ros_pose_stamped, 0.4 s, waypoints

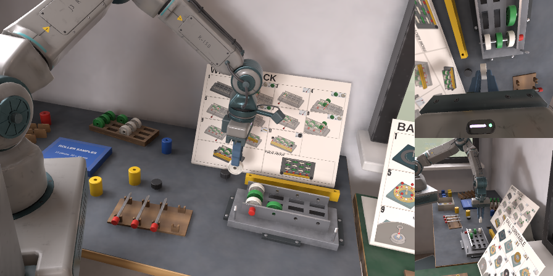R 275 -486 112, 0 0 -100, -89 46 0, 13. Base. Camera -526 -218 648, 85 -20 -50, -19 -98 7
pose: {position: {x: 0.2747, y: -0.4863, z: 0.1124}, orientation: {x: -0.521, y: 0.854, z: 0.000, w: 0.001}}
gripper: {position: 0.0131}
base: {forward: 0.0000, left: 0.0000, turn_left: 0.000}

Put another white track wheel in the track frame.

pose: {position: {x: 0.1940, y: -0.5625, z: 0.1074}, orientation: {x: -0.506, y: 0.863, z: -0.001, w: 0.001}}
gripper: {position: 0.0061}
